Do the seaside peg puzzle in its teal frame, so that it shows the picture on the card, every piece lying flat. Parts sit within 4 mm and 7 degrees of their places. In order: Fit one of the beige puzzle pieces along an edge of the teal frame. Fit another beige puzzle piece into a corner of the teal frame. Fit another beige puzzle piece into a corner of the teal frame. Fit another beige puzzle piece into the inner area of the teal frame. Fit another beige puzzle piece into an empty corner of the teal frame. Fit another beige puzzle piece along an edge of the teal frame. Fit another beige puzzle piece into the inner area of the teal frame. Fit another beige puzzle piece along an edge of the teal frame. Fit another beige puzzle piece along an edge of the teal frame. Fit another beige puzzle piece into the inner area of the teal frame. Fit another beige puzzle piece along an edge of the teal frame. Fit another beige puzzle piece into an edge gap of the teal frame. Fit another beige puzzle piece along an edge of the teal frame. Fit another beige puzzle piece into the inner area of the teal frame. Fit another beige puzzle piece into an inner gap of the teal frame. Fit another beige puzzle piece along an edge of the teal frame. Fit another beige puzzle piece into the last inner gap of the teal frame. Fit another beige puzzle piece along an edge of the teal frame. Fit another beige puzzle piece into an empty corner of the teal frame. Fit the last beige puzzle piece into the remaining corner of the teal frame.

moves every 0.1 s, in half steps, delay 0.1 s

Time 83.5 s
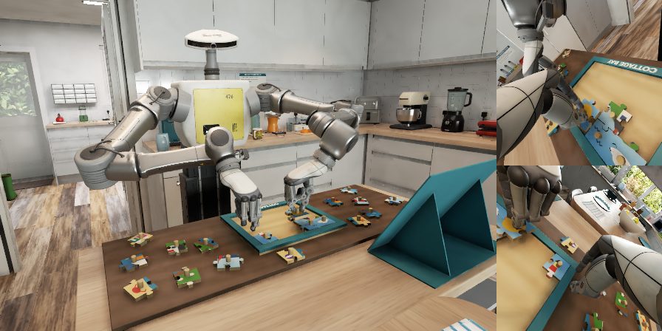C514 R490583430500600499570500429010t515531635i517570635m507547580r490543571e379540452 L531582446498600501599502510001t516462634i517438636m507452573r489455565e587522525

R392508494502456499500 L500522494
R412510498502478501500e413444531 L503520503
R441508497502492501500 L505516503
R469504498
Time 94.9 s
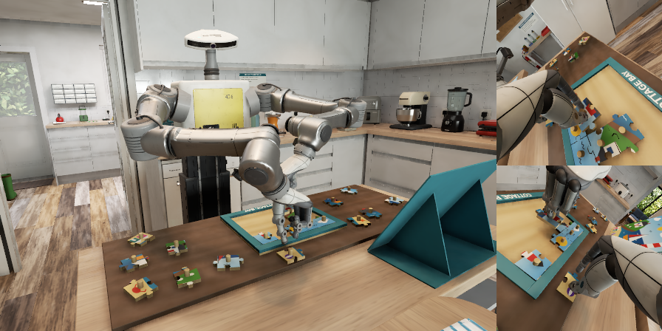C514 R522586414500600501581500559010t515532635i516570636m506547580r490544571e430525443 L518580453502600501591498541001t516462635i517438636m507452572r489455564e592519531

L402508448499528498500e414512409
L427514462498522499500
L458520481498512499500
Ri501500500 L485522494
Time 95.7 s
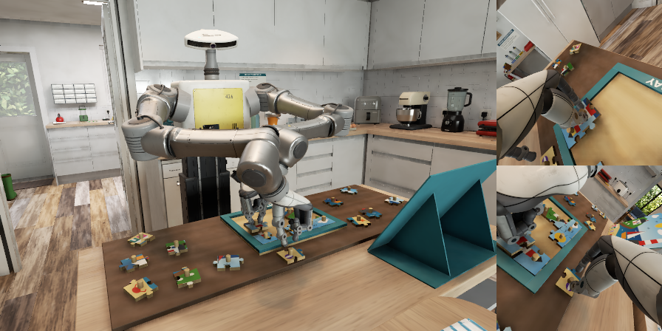C514 R522586413500600500581500559010t515532635i517570636m506547580r490544571e430525443 L501587444503600500596497526001t516462635i517438636m507452572r489455564e577524517

hold
hold
L501498504
hold
hold
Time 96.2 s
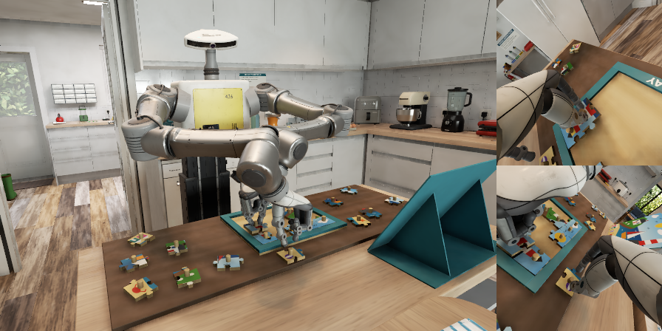C514 R522586413500600500581500559010t515532635i517570636m506547580r490544571e430525443 L501587444503600500596497526001t516462635i517438636m507452572r489455564e577525517

R501498504 L501498502
L503498505
R501496502
R501496502
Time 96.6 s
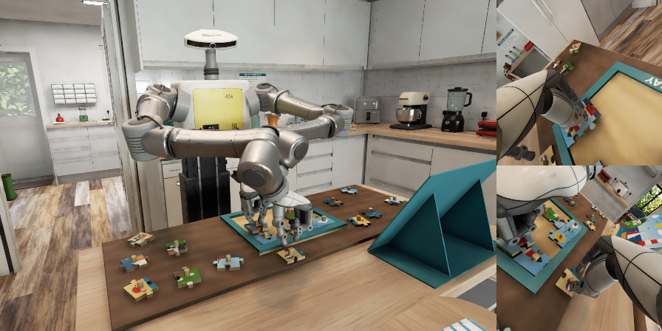C514 R522586413500600500581500559010t515532635i517570636m506547580r490544571e430525443 L502587444503600500596497526001t516462635i517438636m507452572r489455564e578525518

hold
hold
R499512504 L498500501
R499526504 L498502501
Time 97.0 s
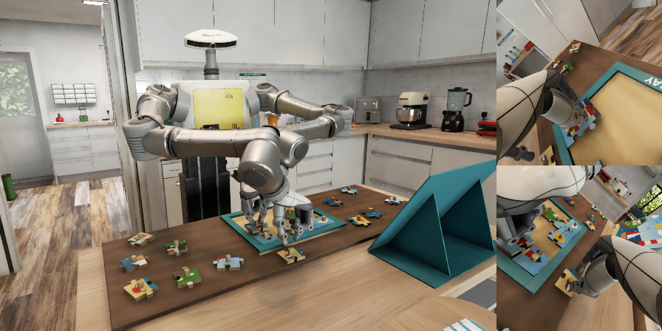C514 R522587413500600500581500559010t515532635i517570636m506547580r490544571e431525443 L502587444503600500596497526001t516462635i517438636m507452572r489455564e578525518

R499528504
R499518504t501503500i500498500 L499502502
R499510504t501506500i500495500 L499506502
R499506504t501506500i500495500 L499510504
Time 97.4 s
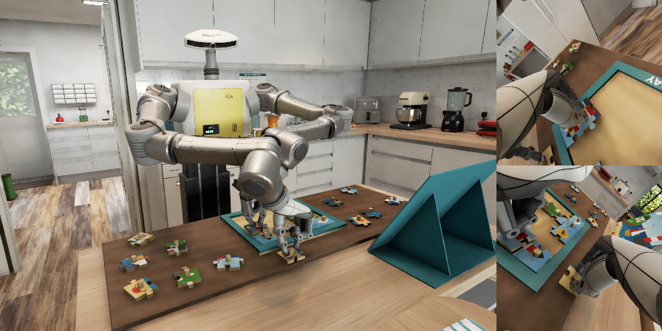C514 R522591414500600500581500559007t516534635i517568636m506547580r490544571e432528444 L502588444503600500596497526001t516462635i517438636m507452572r489455564e577525517

Rt501506500i500494500
R499500504t501505500i501494500
Rt501505500i501494500 Lt501493498i501506499
Rt500504499i500496499
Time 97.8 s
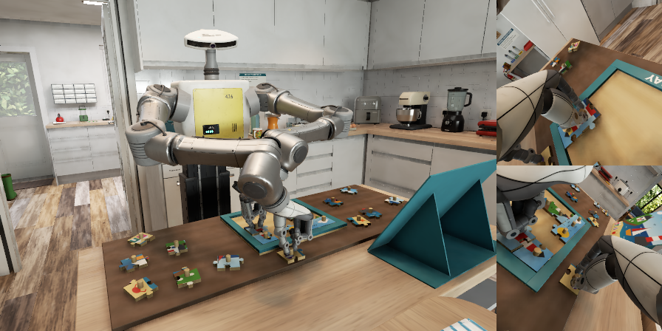C514 R522592414500600500581500559000t516538635i517563637m506547580r490544571e432528444 L501589444503600500596497526001t516462635i517438636m507452572r489455564e577526518

Rt501506498i501494498m500500497r500500498
Rr500500497
R499494504i501495498m501500496r500500497
R499486504m501500497r500500497
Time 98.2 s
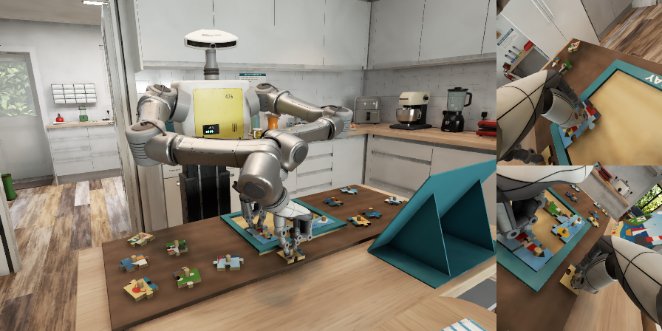C514 R522592414500600500581500559000t517539635i517563636m506547577r490544568e431528444 L502589444503600500596497526000t516462635i518438637m507452572r489455564e577526518

R499478502m500500497r500500497
R499476502
R499482504m500500498r500501498
hold
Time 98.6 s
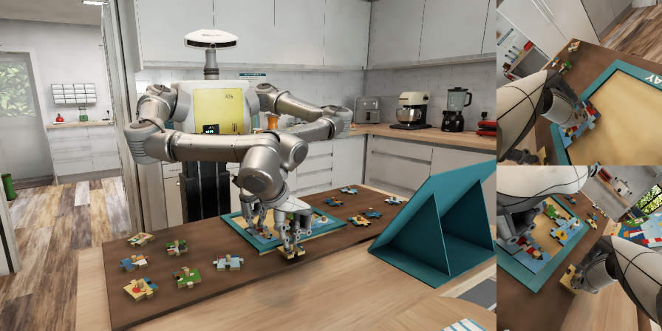C514 R522588414500600500581500559000t517539635i517563636m507547574r490544565e431527443 L502589444503600500596497526000t516462635i518438637m507452572r489455564e577526518

hold
R499498502
L499500502499500502500t500495498i500505498
L501504502499500510500t500498500i500502500
L506508502498500516500t500501500i500499500
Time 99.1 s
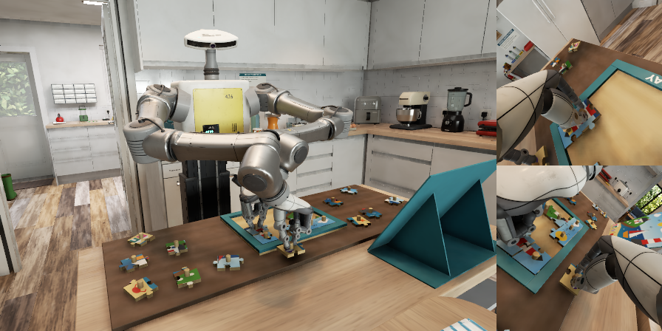C514 R522588414500600500581500559000t517539635i517563636m507547573r490545565e431527443 L501590444501600499596500526001t516462634i517438637m507452572r489455564e577527518

L506506502499500512500
L501504502t500501500i500499500
L499498502t500501500i500499500
L499494502t500503500i500497500
